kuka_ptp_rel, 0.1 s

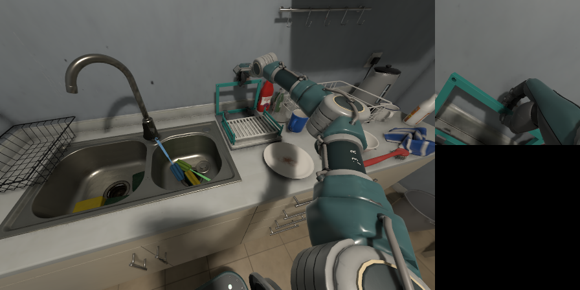R joints 95 54 -87 53 74 -35 15, 778 -472 1053, 44 -7 -90, 88 -15 44, 7, tips 15 36 124, 23 58 125, 7 58 125, -10 42 56, -22 42 51. Torso joints 623. Base. Head -25 44. Camera 129 -40 1348, 65 -30 -70, -42 -91 0

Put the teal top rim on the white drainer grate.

PTP_REL {A1 0.51, A2 -0.02, A3 0.28, A4 0.01, A5 0.03, A6 -0.71, A7 -0.25}
GRIP(0.0)
